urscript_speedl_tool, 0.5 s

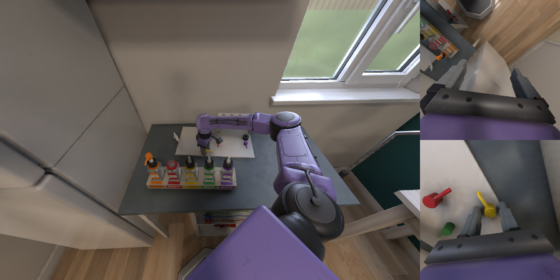R -26 625 517, 0 100 0, -39 0 -92, 40. L -399 118 26, 0 100 0, -79 0 -61, 94. Base. Head -38 46. Camera 652, 0 72 69, 100 0 0

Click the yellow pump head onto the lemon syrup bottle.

speedl(in_tool([0.000, -0.001, 0.004, 0.00, 0.00, 0.01]), a=5) # right
rq_move(147) # right
speedl(in_tool([0.000, 0.000, 0.000, 0.00, 0.00, 0.00]), a=5) # left
rq_move(0) # left
set_base([0.000, 0.000, 0.000])
set_head([0.00, 0.00])
